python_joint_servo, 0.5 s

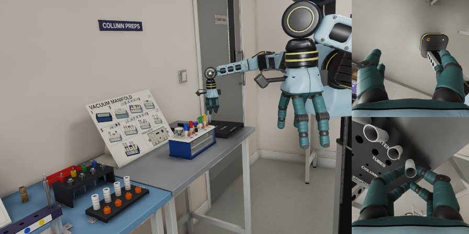R joints 109 89 -116 84 -89 82 -107, 402 -565 98, 1 0 -100, 21 -98 1, 15, tips 19 -15 131, 19 16 132, -19 5 127, -19 -7 128. L joints 111 104 -82 127 -76 116 -65, 291 416 266, 0 0 -100, 0 -100 0, 112, tips 19 66 131, 19 -66 131, -19 -66 131, -19 66 131. Torso joints 731. Base. Camera 510 972 451, 7 -97 -23, -99 -5 -9
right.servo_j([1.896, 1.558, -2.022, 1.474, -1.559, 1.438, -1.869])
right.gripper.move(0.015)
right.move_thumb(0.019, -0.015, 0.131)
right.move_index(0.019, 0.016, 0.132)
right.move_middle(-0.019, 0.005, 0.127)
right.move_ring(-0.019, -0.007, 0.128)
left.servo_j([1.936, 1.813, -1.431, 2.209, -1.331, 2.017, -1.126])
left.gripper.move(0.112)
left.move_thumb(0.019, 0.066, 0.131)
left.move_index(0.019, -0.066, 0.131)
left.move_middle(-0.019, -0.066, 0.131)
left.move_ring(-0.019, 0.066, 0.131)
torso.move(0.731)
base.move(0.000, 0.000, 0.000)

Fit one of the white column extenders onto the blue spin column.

right.servo_j([2.046, 1.469, -1.848, 1.589, -1.519, 1.770, -1.637])
right.gripper.move(0.000)
right.move_thumb(0.019, -0.003, 0.125)
right.move_index(0.019, -0.006, 0.122)
right.move_middle(-0.019, -0.004, 0.123)
right.move_ring(-0.019, 0.002, 0.123)
left.servo_j([1.933, 1.815, -1.435, 2.210, -1.334, 2.012, -1.128])
torso.move(0.732)
